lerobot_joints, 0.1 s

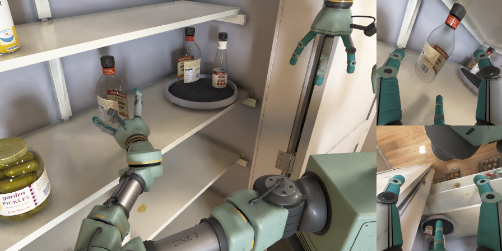R joints 149 5 -93 72 -85 138 113, 312 32 262, 0 0 -100, 0 100 0, 142, tips 0 -82 147, 71 41 147, -71 41 147. L joints 89 117 -83 139 19 -43 -113, 398 545 97, 97 26 0, 13 -48 87, 142, tips 0 82 147, 71 -41 147, -71 -41 146. Torso joints 469. Camera -354 451 509, 85 -10 -51, -11 -99 2
{"right_j1.pos": 149.2, "right_j2.pos": 4.5, "right_j3.pos": -92.9, "right_j4.pos": 71.7, "right_j5.pos": -85.4, "right_j6.pos": 138.2, "right_j7.pos": 112.8, "right_grip.pos": 100, "right_thumb_x.pos": 0.0, "right_thumb_y.pos": -81.8, "right_thumb_z.pos": 146.7, "right_index_x.pos": 70.7, "right_index_y.pos": 40.8, "right_index_z.pos": 146.7, "right_middle_x.pos": -70.7, "right_middle_y.pos": 40.8, "right_middle_z.pos": 146.7, "left_j1.pos": 88.5, "left_j2.pos": 117.4, "left_j3.pos": -83.4, "left_j4.pos": 138.7, "left_j5.pos": 19.0, "left_j6.pos": -42.5, "left_j7.pos": -113.4, "left_grip.pos": 100, "left_thumb_x.pos": 0.0, "left_thumb_y.pos": 81.7, "left_thumb_z.pos": 147.0, "left_index_x.pos": 70.7, "left_index_y.pos": -40.7, "left_index_z.pos": 146.7, "left_middle_x.pos": -71.0, "left_middle_y.pos": -40.9, "left_middle_z.pos": 146.4, "t1.pos": 469.5}

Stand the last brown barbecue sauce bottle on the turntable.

{"right_j1.pos": 149.2, "right_j2.pos": 4.5, "right_j3.pos": -93.0, "right_j4.pos": 71.6, "right_j5.pos": -85.4, "right_j6.pos": 138.2, "right_j7.pos": 112.7, "right_grip.pos": 100, "right_thumb_x.pos": 0.0, "right_thumb_y.pos": -81.8, "right_thumb_z.pos": 146.7, "right_index_x.pos": 70.7, "right_index_y.pos": 40.8, "right_index_z.pos": 146.8, "right_middle_x.pos": -70.7, "right_middle_y.pos": 40.8, "right_middle_z.pos": 146.8, "left_j1.pos": 91.0, "left_j2.pos": 113.1, "left_j3.pos": -86.5, "left_j4.pos": 138.8, "left_j5.pos": 16.9, "left_j6.pos": -50.8, "left_j7.pos": -108.6, "left_grip.pos": 97, "left_thumb_x.pos": 0.0, "left_thumb_y.pos": 76.9, "left_thumb_z.pos": 146.9, "left_index_x.pos": 66.9, "left_index_y.pos": -38.8, "left_index_z.pos": 146.7, "left_middle_x.pos": -66.2, "left_middle_y.pos": -38.0, "left_middle_z.pos": 146.4, "t1.pos": 469.5}
